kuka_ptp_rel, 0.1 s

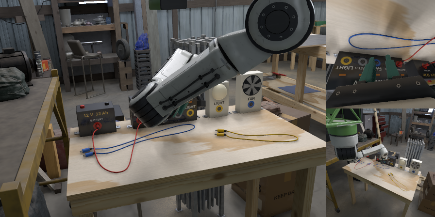R joints -49 54 77 97 -25 -92 -63, 899 36 909, 46 25 -85, -48 88 0, 28. Torso joints 480. Base. Camera -174 363 1318, 91 -23 -33, -26 -96 -5

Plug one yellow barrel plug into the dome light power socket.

PTP_REL {A1 4.10, A2 -0.81, A3 -0.96, A4 -0.03, A5 2.41, A6 -4.75, A7 -6.45}
SET_torso({t1 -1.2})
